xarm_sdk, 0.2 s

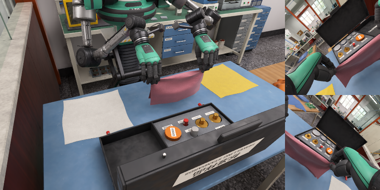R 497 -84 162, 15 0 -99, 99 3 15, 0, tips 15 47 121, 21 59 125, 4 57 124, -12 53 122, -27 56 109. L 502 143 162, 16 -2 -99, -98 8 -16, 0, tips 17 -45 122, 18 -59 126, 5 -52 123, -12 -50 122, -27 -52 110. Base. Camera 1025 -368 546, -72 33 -61, 41 91 1
right.set_servo_cartesian([497.4, -84.4, 161.6, 171.4, 0.4, 91.4])
right.set_gripper_position(0)
right.move_thumb(14.9, 47.0, 121.2)
right.move_index(21.0, 59.2, 125.4)
right.move_middle(3.5, 57.1, 124.1)
right.move_ring(-12.1, 53.4, 121.6)
right.move_little(-27.4, 55.5, 108.9)
left.set_servo_cartesian([502.0, 143.5, 162.4, -170.6, -0.2, -94.5])
left.set_gripper_position(0)
left.move_thumb(17.4, -45.2, 122.1)
left.move_index(18.0, -58.6, 126.0)
left.move_middle(4.6, -52.0, 123.2)
left.move_ring(-12.2, -49.7, 121.8)
left.move_little(-27.5, -51.8, 109.6)
base.move(0.0, 0.0, 0.0)

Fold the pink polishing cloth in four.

right.set_servo_cartesian([499.2, -84.5, 160.8, 171.4, 0.4, 91.4])
right.set_gripper_position(4)
right.move_thumb(19.4, 70.0, 108.1)
right.move_index(19.5, 40.8, 118.1)
right.move_middle(4.1, 50.3, 121.1)
right.move_ring(-12.1, 53.3, 121.7)
left.set_servo_cartesian([504.0, 143.8, 161.1, -170.6, -0.2, -94.5])
left.move_thumb(19.3, -69.8, 108.9)
left.move_index(19.6, -37.1, 117.0)
left.move_middle(4.5, -47.4, 120.7)
left.move_little(-27.4, -51.8, 109.6)
base.move(-0.1, 0.0, 0.0)
